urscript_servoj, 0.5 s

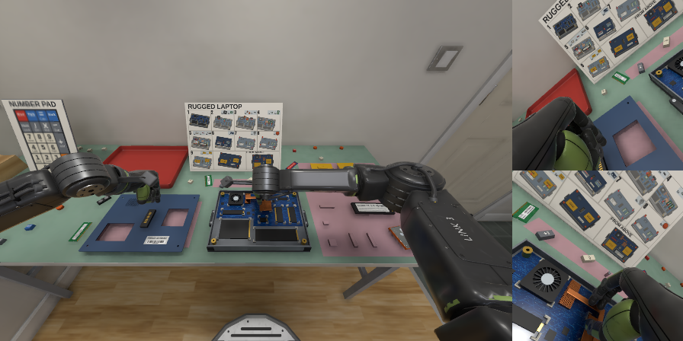R joints 82 20 -95 103 -136 83 -91, 500 -11 829, -1 -1 -100, 100 -3 -1, 19, tips 15 30 125, 24 63 126, 6 65 126, -10 42 59, -22 41 54. L joints 77 78 -74 129 61 -73 54, 427 301 910, -3 2 -100, -100 0 3, 0, tips 21 -44 80, 17 -48 125, 6 -43 75, -10 -40 66, -22 -39 60. Torso joints 345. Base. Head 0 42. Camera 106 2 1320, 74 0 -67, 0 -100 0
servoj([1.4331, 0.3537, -1.6589, 1.7960, -2.3725, 1.4412, -1.5848]) # right
rq_move(205) # right
set_thumb([0.015, 0.030, 0.125]) # right
set_index([0.024, 0.063, 0.126]) # right
set_middle([0.006, 0.065, 0.126]) # right
set_ring([-0.010, 0.042, 0.059]) # right
set_little([-0.022, 0.041, 0.054]) # right
servoj([1.3352, 1.3545, -1.2861, 2.2478, 1.0633, -1.2696, 0.9384]) # left
rq_move(255) # left
set_thumb([0.021, -0.044, 0.080]) # left
set_index([0.017, -0.048, 0.125]) # left
set_middle([0.006, -0.043, 0.075]) # left
set_ring([-0.010, -0.040, 0.066]) # left
set_little([-0.022, -0.039, 0.060]) # left
set_torso([0.345])
set_base([0.000, 0.000, 0.0000])
set_head([0.0000, 0.7342])

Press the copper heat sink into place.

servoj([1.4418, 0.4339, -1.6628, 1.9360, -2.3740, 1.4849, -1.5444]) # right
rq_move(209) # right
set_middle([0.006, 0.062, 0.126]) # right
set_ring([-0.010, 0.041, 0.065]) # right
set_little([-0.022, 0.040, 0.058]) # right
servoj([1.3345, 1.3551, -1.2866, 2.2452, 1.0638, -1.2674, 0.9363]) # left
set_thumb([0.021, -0.045, 0.080]) # left
set_middle([0.006, -0.043, 0.074]) # left
set_ring([-0.010, -0.040, 0.067]) # left
set_base([0.000, 0.000, 0.0002])
